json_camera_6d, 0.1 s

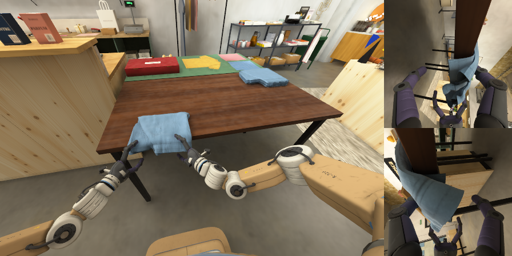R -67 90 618, -65 -36 67, 4 86 50, 100, tips 0 -59 146, 0 58 147. L -246 113 589, 28 -52 81, -3 -85 -53, 92, tips 0 56 146, 0 -53 147. Base. Camera 1249, 0 -72 -69
{"right": {"position": [-0.067, 0.090, 0.618], "rotation": [0.756, -0.356, 0.550, 0.039, 0.862, 0.505], "gripper": 0.100, "thumb": [0.000, -0.059, 0.146], "index": [0.000, 0.058, 0.147]}, "left": {"position": [-0.246, 0.113, 0.589], "rotation": [-0.958, -0.126, 0.257, -0.031, -0.846, -0.532], "gripper": 0.092, "thumb": [0.000, 0.056, 0.146], "index": [0.000, -0.053, 0.147]}, "base": [0.000, 0.000, 0.000]}

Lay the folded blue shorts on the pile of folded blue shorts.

{"right": {"position": [-0.067, 0.094, 0.619], "rotation": [0.755, -0.359, 0.548, 0.048, 0.865, 0.500], "gripper": 0.085, "thumb": [0.000, -0.045, 0.147], "index": [0.000, 0.059, 0.147]}, "left": {"position": [-0.246, 0.105, 0.584], "rotation": [-0.956, -0.142, 0.257, -0.030, -0.823, -0.568], "gripper": 0.084, "thumb": [0.000, 0.051, 0.146], "index": [0.000, -0.046, 0.147]}, "base": [0.000, 0.000, 0.000]}
